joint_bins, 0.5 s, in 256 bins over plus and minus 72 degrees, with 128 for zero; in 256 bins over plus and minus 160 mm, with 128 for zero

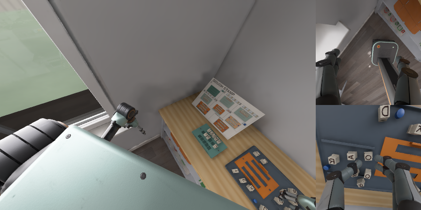R joints -9 55 57 64 -64 -91, 304 -660 71, 0 0 -100, 48 88 0, 29, tips 0 -23 145, 12 22 146, -12 23 146. L joints -17 17 122 17 -104 99, 322 289 154, 0 0 -100, 0 -100 0, 126, tips 0 75 145, 12 -74 147, -12 -74 147. Torso joints 892. Base. Camera 119 27 844, 54 23 -81, 39 -92 0

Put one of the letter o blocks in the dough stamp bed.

135 123 119 123 129 122 58 128 128 128 128 128 128 128 128 128 128 128 128 128 128 128 255 128 128 128 128 128 128 128 128 128 128 128 128 128
